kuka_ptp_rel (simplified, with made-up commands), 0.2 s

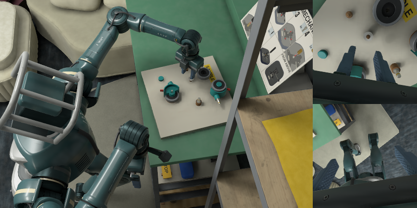R joints 144 31 -103 101 -42 97 -112, 338 -100 290, 0 0 -100, 0 -100 0, 110. L joints 124 66 -122 90 -77 90 -104, 459 422 87, -1 0 -100, 83 -56 -1, 36. Torso joints 249. Base. Camera 470 -532 1337, -9 53 -84, 99 11 -3

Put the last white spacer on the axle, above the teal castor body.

L: PTP_REL {A1 -1.83, A2 -0.96, A3 -0.08, A4 -3.26, A5 -0.03, A6 -1.25, A7 -2.39}
